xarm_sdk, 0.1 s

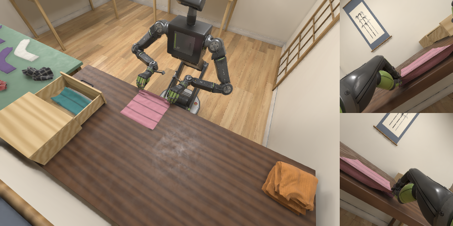R 463 -140 39, 76 6 -64, 64 5 77, 0, tips 14 40 122, 21 46 124, 5 46 125, -13 47 122, -28 49 109. L 461 88 40, 76 -11 -64, -64 9 -76, 0, tips 14 -33 126, 20 -43 123, 4 -45 124, -13 -47 122, -28 -49 109. Base. Camera 1072 392 886, -51 -24 -83, -49 87 5
right.set_servo_cartesian([463.0, -139.6, 39.5, 129.9, -0.1, 94.3])
right.set_gripper_position(0)
right.move_thumb(13.6, 39.7, 122.4)
right.move_index(20.9, 45.8, 124.1)
right.move_middle(4.9, 45.8, 125.1)
right.move_ring(-12.7, 46.7, 121.7)
right.move_little(-27.6, 49.2, 109.4)
left.set_servo_cartesian([461.5, 88.0, 40.4, -130.1, 0.1, -98.2])
left.set_gripper_position(0)
left.move_thumb(14.1, -32.5, 125.5)
left.move_index(20.1, -42.7, 122.7)
left.move_middle(3.7, -45.0, 124.2)
left.move_ring(-12.6, -47.0, 121.8)
left.move_little(-27.9, -49.1, 109.3)
base.move(0.0, 0.0, 0.0)

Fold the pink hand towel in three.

right.set_servo_cartesian([479.3, -140.1, 56.7, 137.2, 0.2, 95.1])
right.move_thumb(20.1, 74.1, 103.1)
right.move_index(18.0, 24.9, 112.4)
right.move_middle(5.3, 34.8, 118.4)
right.move_ring(-12.7, 47.4, 121.7)
right.move_little(-27.6, 49.4, 109.3)
left.set_servo_cartesian([477.8, 87.8, 58.2, -137.1, 0.0, -99.0])
left.move_thumb(16.1, -48.0, 121.1)
left.move_index(20.1, -41.6, 122.7)
left.move_middle(4.7, -44.0, 124.2)
